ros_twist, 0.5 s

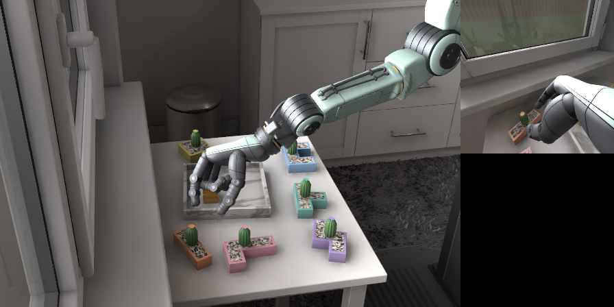R 680 165 103, 42 51 -75, 77 -64 0, 25, tips 19 25 149, 20 86 150, 8 52 90, -13 48 80. Base. Camera 819 1171 851, -15 -84 -53, -98 18 0

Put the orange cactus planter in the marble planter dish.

twist: {linear: {x: 0.018, y: 0.003, z: -0.006}, angular: {x: 0.00, y: 0.00, z: 0.00}}
gripper: {position: 0.025}
thumb: {thumb_x: 0.000, thumb_y: 0.000, thumb_z: 0.000}
index: {index_x: 0.000, index_y: 0.000, index_z: 0.000}
middle: {middle_x: 0.000, middle_y: 0.000, middle_z: 0.000}
ring: {ring_x: 0.000, ring_y: 0.000, ring_z: 0.000}
cmd_vel: {linear: {x: 0.000, y: 0.000}, angular: {z: 0.000}}
